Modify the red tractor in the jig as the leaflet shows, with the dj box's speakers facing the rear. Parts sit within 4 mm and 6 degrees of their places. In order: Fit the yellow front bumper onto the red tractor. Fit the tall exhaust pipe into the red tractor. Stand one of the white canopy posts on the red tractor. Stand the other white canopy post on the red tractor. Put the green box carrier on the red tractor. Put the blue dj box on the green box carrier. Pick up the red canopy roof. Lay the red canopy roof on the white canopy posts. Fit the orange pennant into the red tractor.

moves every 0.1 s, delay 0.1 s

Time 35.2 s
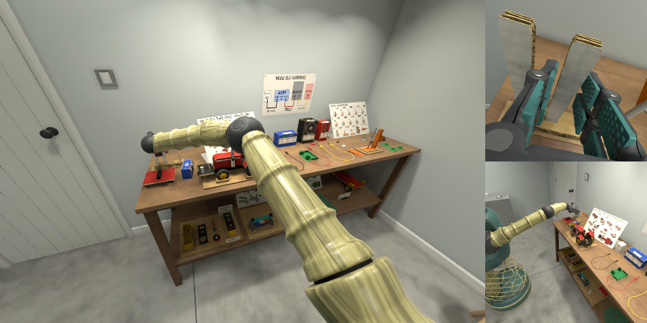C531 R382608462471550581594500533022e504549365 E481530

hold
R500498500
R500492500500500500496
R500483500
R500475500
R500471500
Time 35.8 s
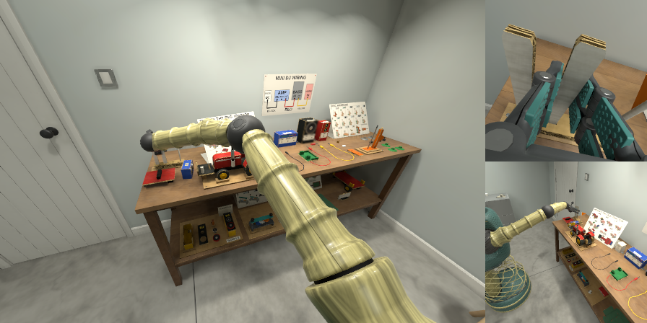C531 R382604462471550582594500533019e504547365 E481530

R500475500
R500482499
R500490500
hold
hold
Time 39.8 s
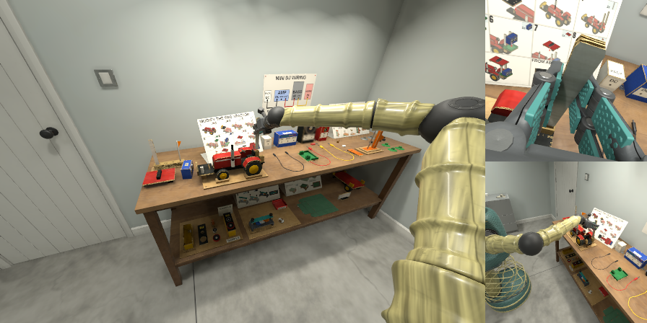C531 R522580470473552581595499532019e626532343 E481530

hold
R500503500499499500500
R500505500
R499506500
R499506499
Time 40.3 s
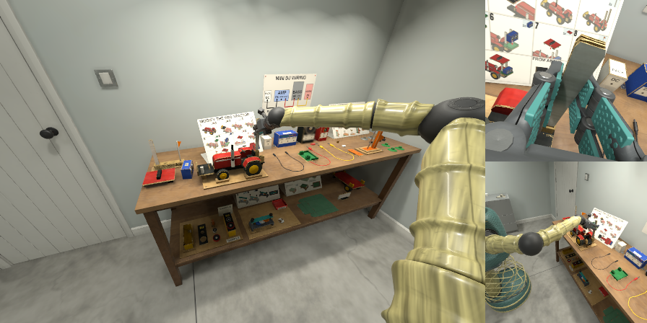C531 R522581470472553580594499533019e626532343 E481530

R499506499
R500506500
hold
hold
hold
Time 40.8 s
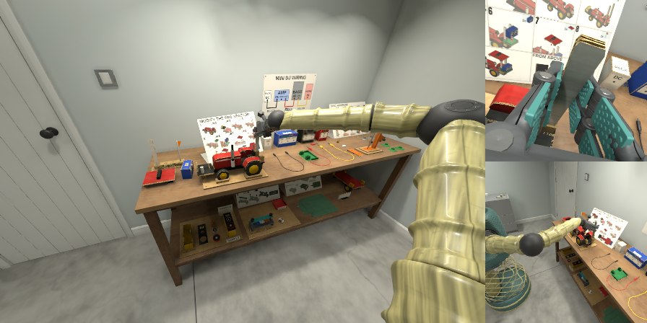C531 R522584470472553580594499533019e626533343 E481530

R499499499
hold
hold
R499499499
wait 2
R499505499
R499510499
R499513500
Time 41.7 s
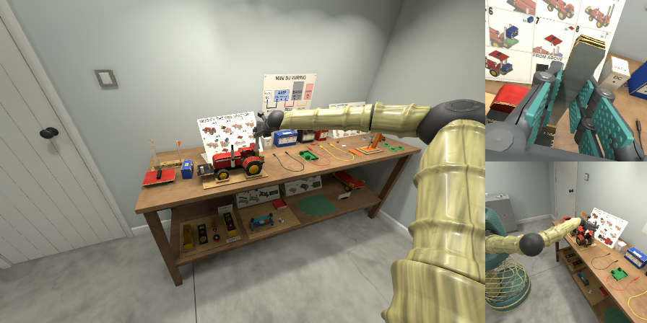C531 R522585470472553580594499533019e626534344 E481530

R499513500
R499513499
R499511499
R500506499
hold
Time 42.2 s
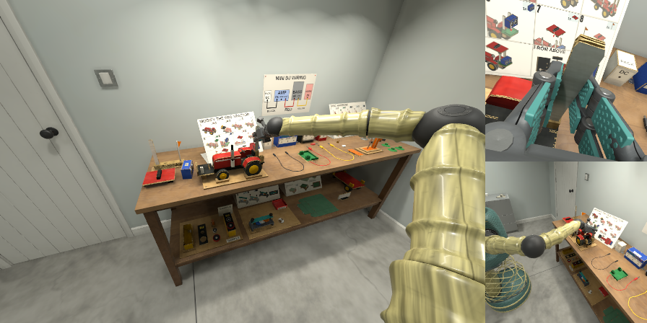C531 R522592470472553580594499533019e627537345 E481530

hold
hold
R499500500500500499512
hold
R499500500500500500500
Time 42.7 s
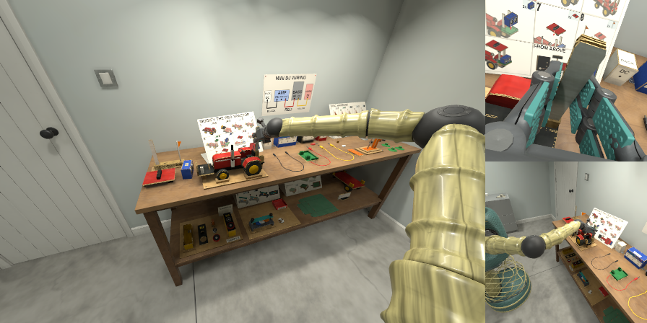C531 R522592470472553580594499533029e627537345 E481530

hold
R500499499
hold
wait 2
R503496489
R507492477
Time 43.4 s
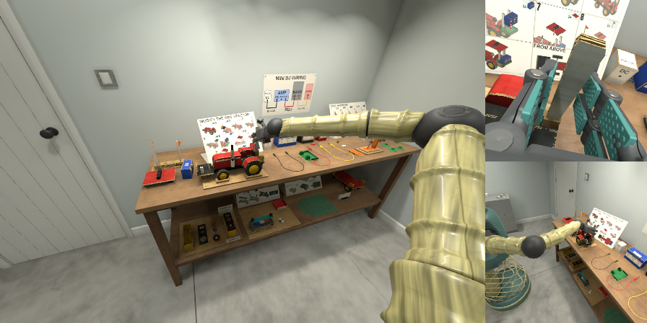C531 R522592470472553580594499533032e627537345 E481530

R510488468
R507487464
R488485469
R467483476500500500509
R453483483
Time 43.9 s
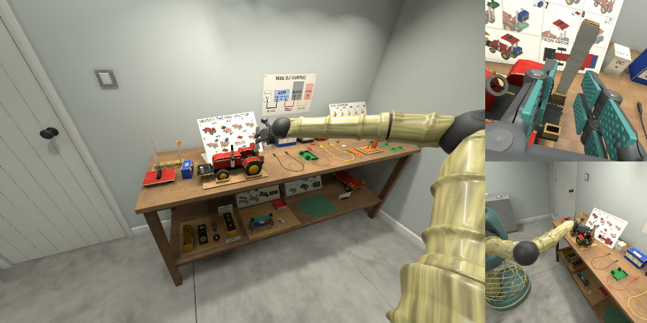C531 R523586454472552581594499533032e635537337 E481530

R450483486
R449484487499499500500
R450487489e464482515
R448491490e462486517
R446496490e458486518
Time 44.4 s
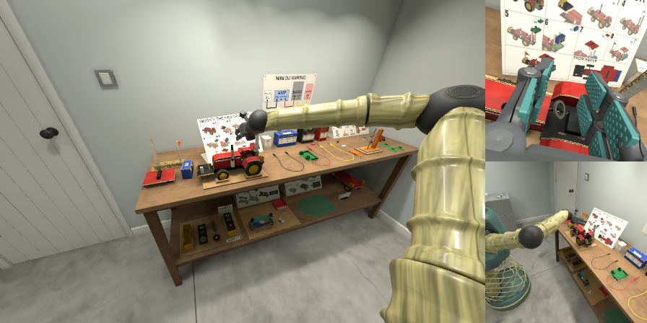C531 R497578446472553580594499534041e619525344 E481530

R445501491
R446506492
R447508494
R448509495
R447509496500499500500
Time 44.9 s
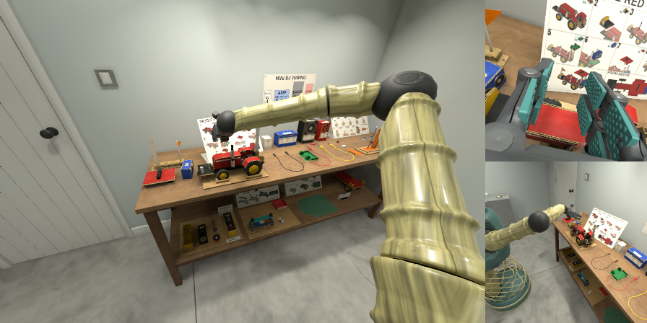C531 R468579442472553580594499534041e594519354 E481530

R447510497
R448510498
R448510498
R448510499
R447510501
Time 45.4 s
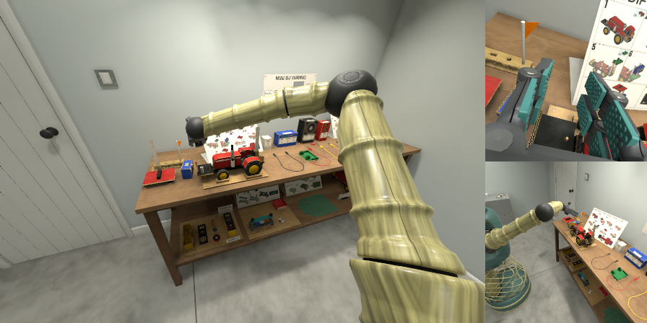C531 R439585440471553580594499534041e567519361 E481530

R447510502
R448510503500499501500
R448510504
R449510506
R450510506
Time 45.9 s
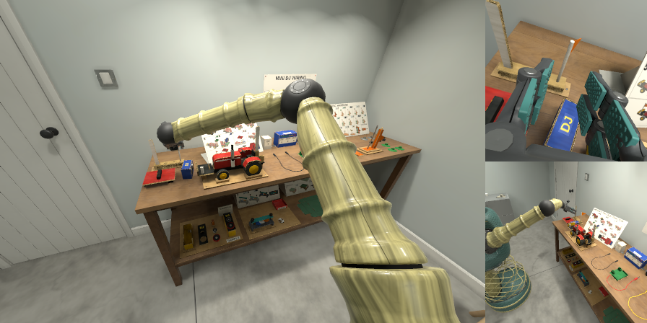C531 R411591442471554579594500535041e539525365 E481530

R452509506501499500500
R457507507
R462507507
R469506506
R475504505
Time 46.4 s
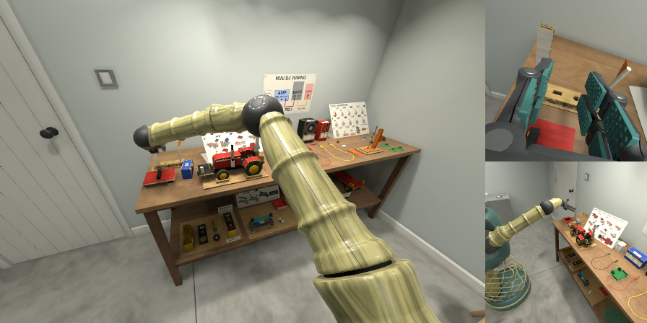C531 R385596445470554579594500535041e514535364 E481530

R481502504
R486502503
R493501502
hold
hold
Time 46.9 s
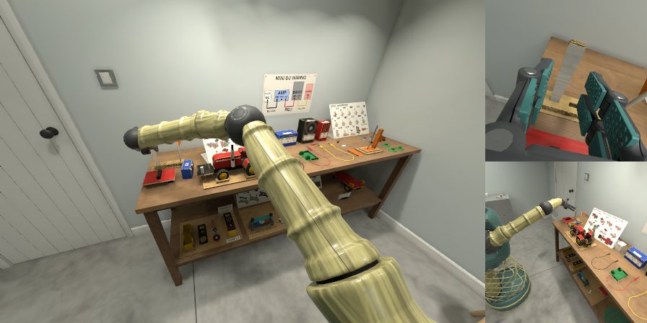C531 R376598447470553579593500536041e504540362 E481530

hold
hold
hold
R501500501
R502500502
hold
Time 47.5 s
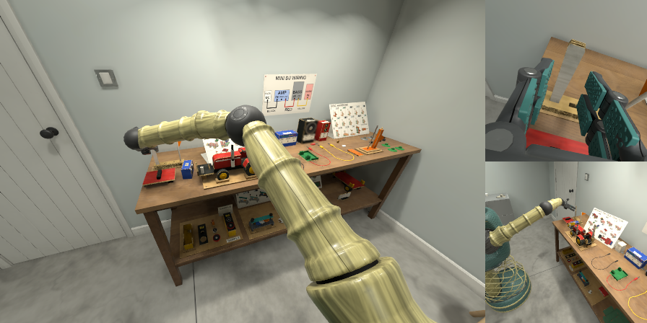C531 R376598447470553579593500536041e504540362 E481530

hold
hold
R497506506501501501491
R493513512
R491519518502501501500
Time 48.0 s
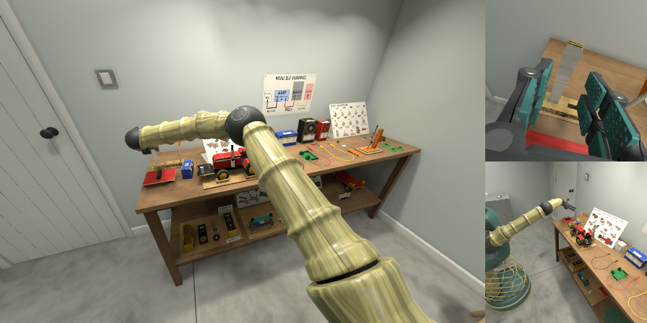C531 R376599449470552580594500535037e503541362 E481530

R492518520
R493515517502501501500
R495511514
R497506507
hold
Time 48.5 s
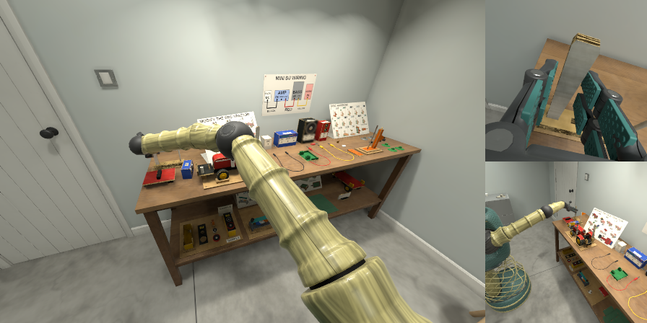C531 R372608458471550581594501534032e496552362 E481530

hold
R500500500500500500485
R500500500
hold
hold
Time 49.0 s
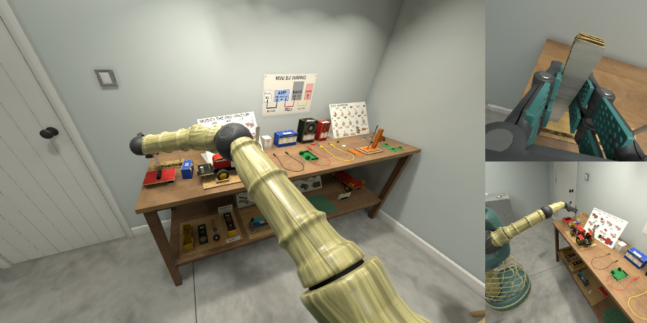C531 R371608458471550581594501534020e495553362 E481530

R500498500
R500492500500500500496
R500483500
R500475500
R500471500
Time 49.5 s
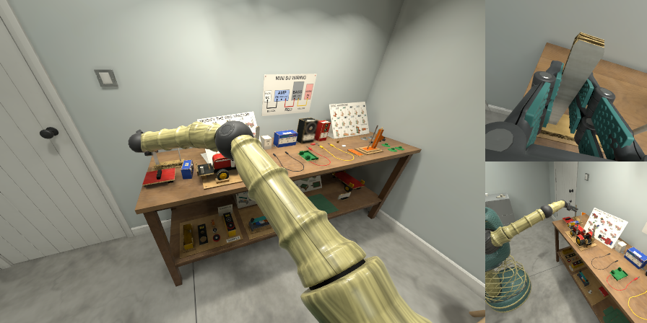C531 R371603458471550581594501534019e496551362 E481530

R500475500
R500482499
R500491500
hold
hold
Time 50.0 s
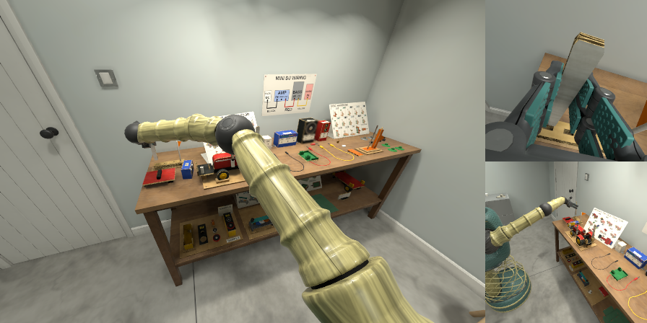C531 R372593459471550581594501534019e496546361 E481530

R512497499
R525493498
R540489498
R548488498
R552487498499500499500
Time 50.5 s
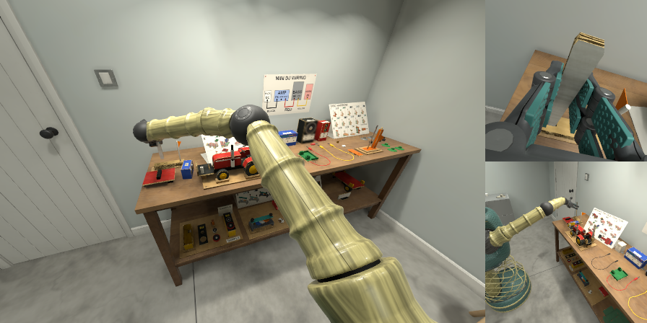C531 R384590458471549582594501534019e507540363 E481530

R554487498
R554487498
R555488499
R556487499
R555487498498500500500
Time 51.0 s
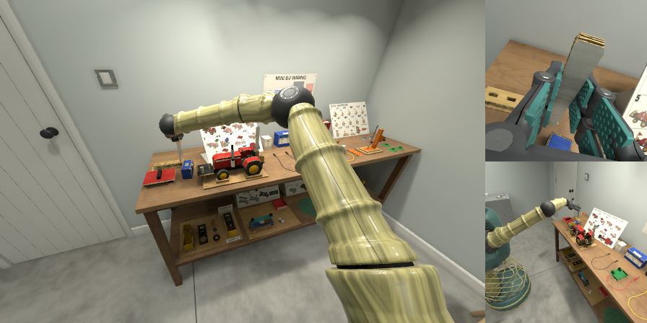C531 R414584457471550582594500534019e536528366 E481530

R554487498
R554487498
R554488498
R554487498
R553487498
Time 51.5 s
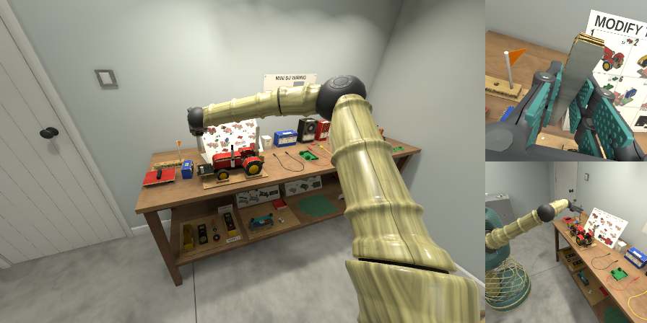C531 R443576456471551581594501534019e566522363 E481530

R554487498
R554487498
R555488498499500499500
R554488498
R553487498
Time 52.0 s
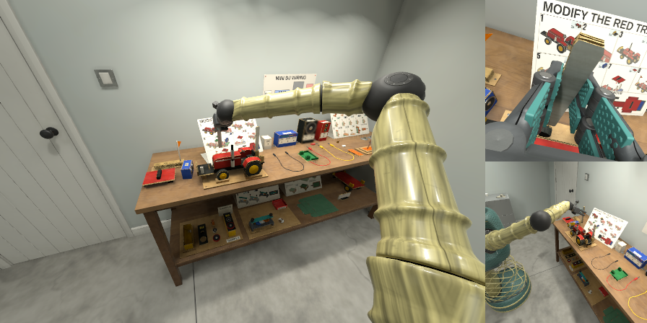C531 R472570455471551581594500534019e593520355 E481530

R554488498
R555489498
R554495498
R552502498
R548508498499501499500
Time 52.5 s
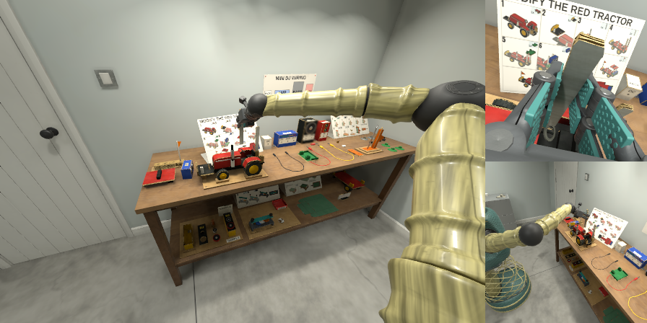C531 R502565454471552581594500534019e618524344 E481530

R543510498
R536513498
R532514499
R526515499
R519516499
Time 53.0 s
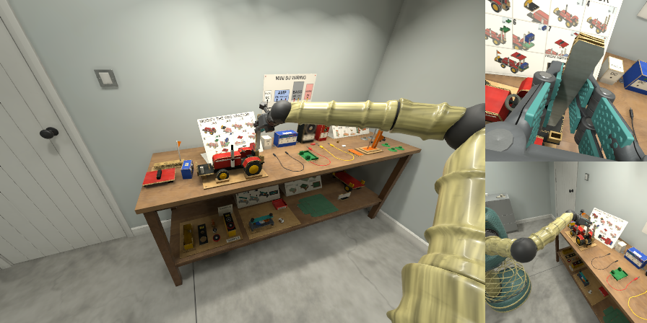C531 R524572453472552580594500533019e635533335 E481530

R512518499
R506519499
R502512499
hold
R498500499
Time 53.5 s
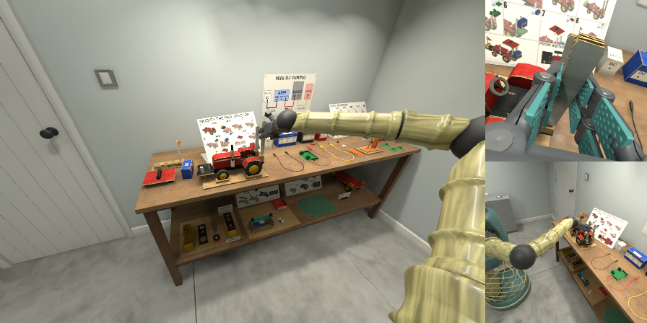C531 R529580453472552580594500533019e640539333 E481530

hold
hold
R499502500
R498504499
R498505499
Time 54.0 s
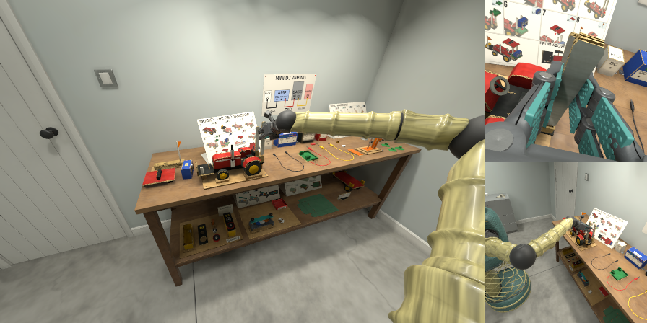C531 R528580453472552580594500533019e640539334 E481530

R498506499
R499506500
R499506500
hold
hold
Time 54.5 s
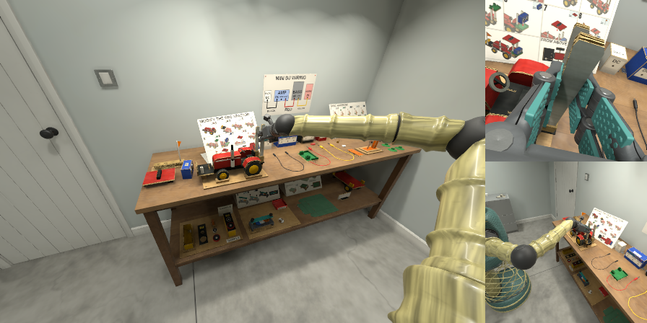C531 R528584453472553580594500533019e640540335 E481530

R500499499
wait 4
R499499499
hold
hold
R499505500
R499510499
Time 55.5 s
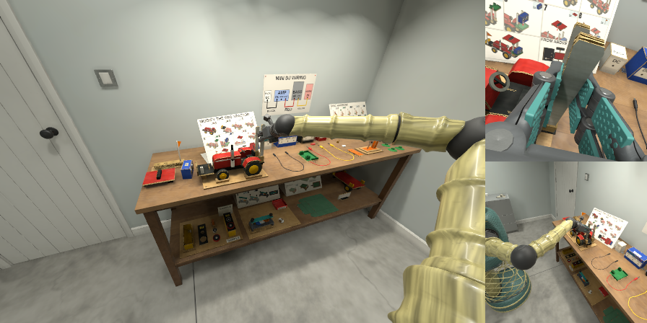C531 R528584452472552580594500533019e640540334 E481530

R499513499
R500513499501500501500
R500513500
R499511500
R499506499
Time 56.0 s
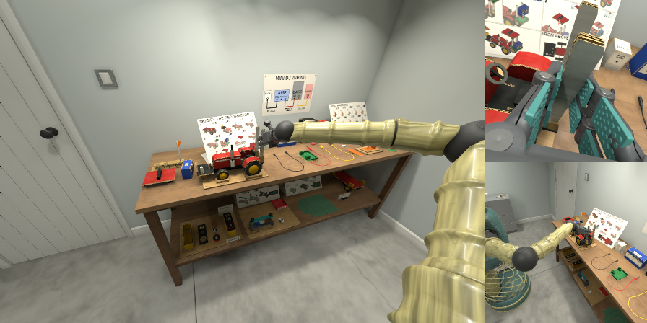C531 R528590452472552581594500533019e641543336 E481530

hold
hold
R499500500
hold
hold
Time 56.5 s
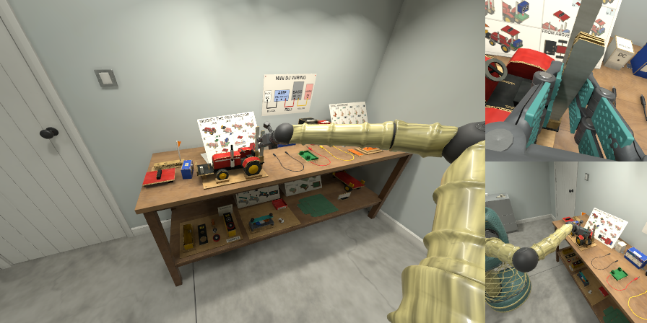C531 R528592452472552581594500533019e641544336 E481530

R499500500500500500512
hold
hold
R500499499
hold
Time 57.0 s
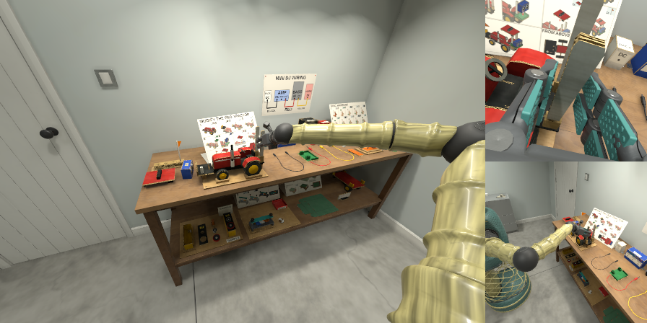C531 R527592452472552581594500533032e640543336 E481530

hold
hold
R503496489
R507493477
R512489468
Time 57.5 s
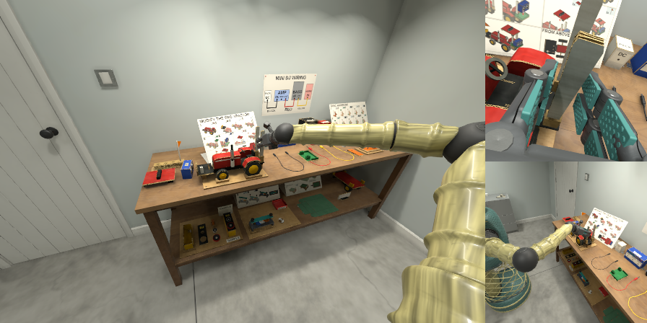C531 R528592450472552581594500533032e642544334 E481530

R516490467
R528498478
R541507493500500499529
R548514506
R549515513499501500500
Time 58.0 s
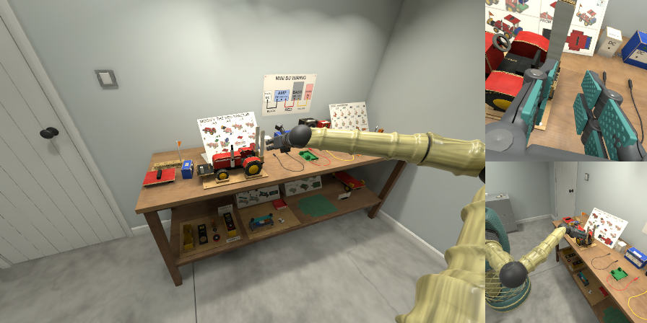C531 R542590438472552581594499533038e656553322 E481530

R548515515
R548515517500501500500
R548515519500502500500
R546516522
R544515525
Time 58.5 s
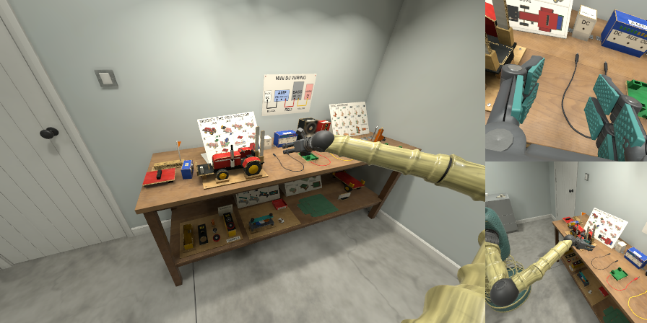C531 R568598447473552581595500531061e665568311 E481530

R542515527500501499500
R541515529
R540514530500502500500
R537514531e494496510
R534514532e491492514
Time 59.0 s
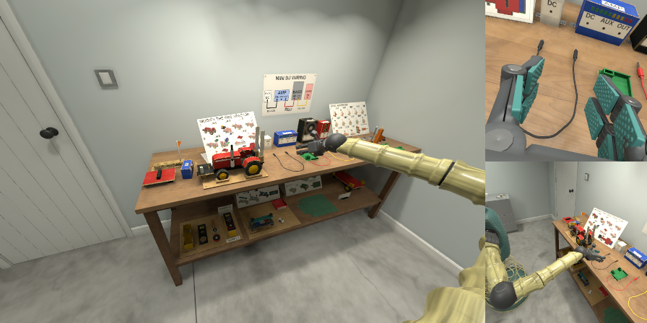C531 R592607463475553581595500530061e666570311 E481530

R528512532500501499500e489490516
R523509529
R518508524
R515506520500501500500
R509503515
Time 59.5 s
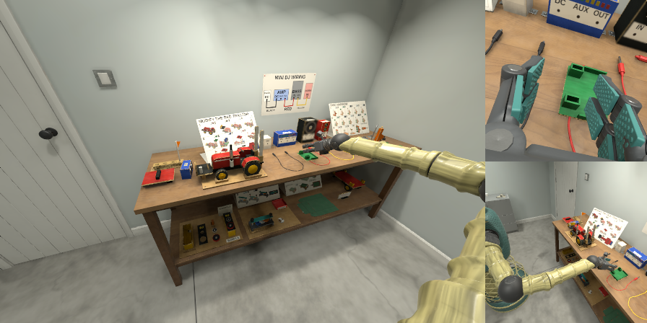C531 R606614479475553581596500529061e659565319 E481530

R505501510500501499500
R501500504
hold
hold
hold
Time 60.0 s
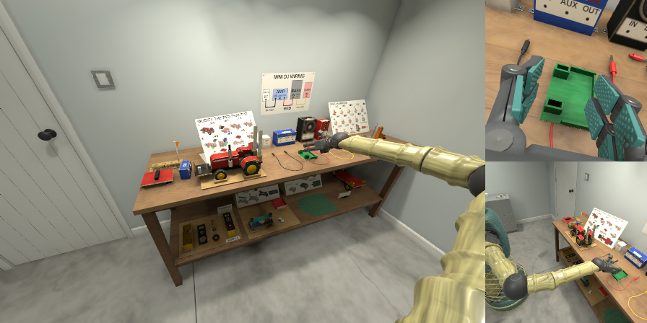C531 R608616483476554581596500528061e653564322 E481530

hold
hold
R497501498
R497502497
R497502498
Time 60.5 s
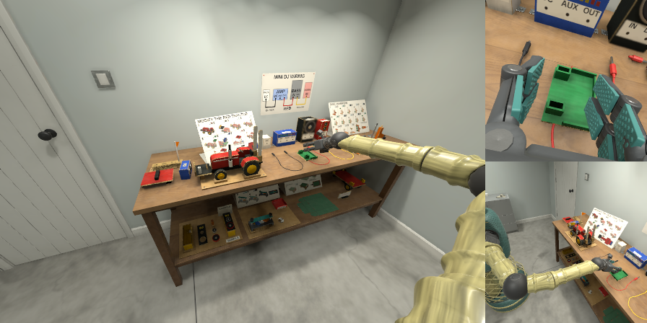C531 R608615483477554581596500528061e654563322 E481530

hold
hold
hold
R500510501500500500484
R499519504
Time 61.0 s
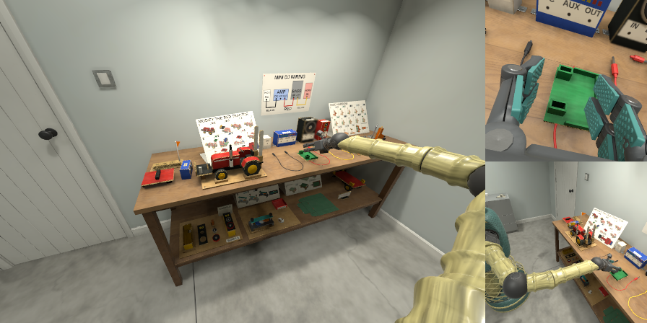C531 R608616484477554581596500528061e655563322 E481530

R499524505
R498525505501500501500
R499522504
R499517503500500500500
R499508501
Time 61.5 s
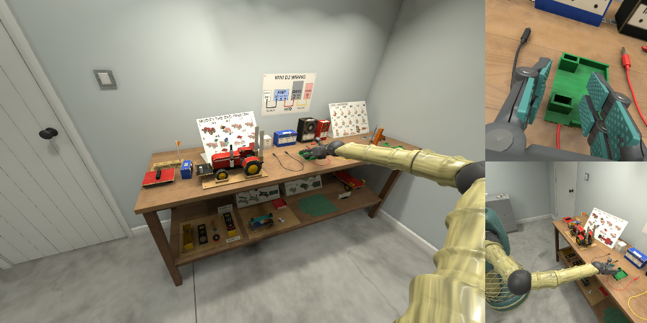C531 R609627487476553581596500528045e653565327 E481530

R498502499
hold
R497498499500500500480
hold
hold
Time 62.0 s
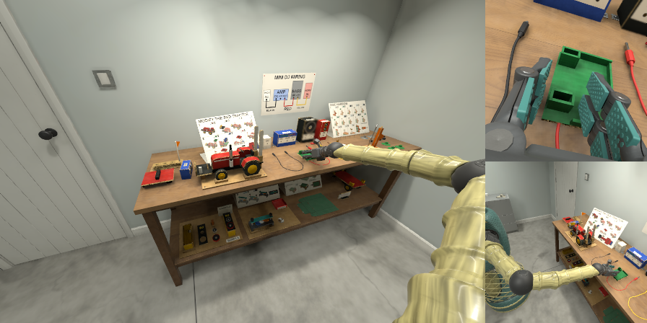C531 R608630487476553581596501528042e651565328 E481530

hold
R497498498500500499496
R498493498
R498485498
R497478497
